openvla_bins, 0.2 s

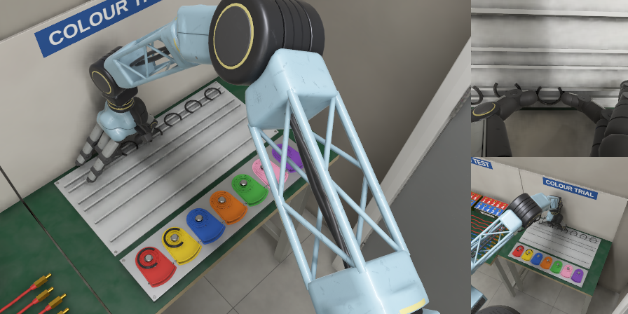R -280 -25 1160, -11 55 83, -74 51 -44, 41, tips 0 -34 158, 30 125 157, 0 31 161, -30 121 161. Camera 951, 6 -58 -81

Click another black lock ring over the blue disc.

128 128 128 128 128 128 43 128 129 128 128 123 133 128 128 127 128 124 131
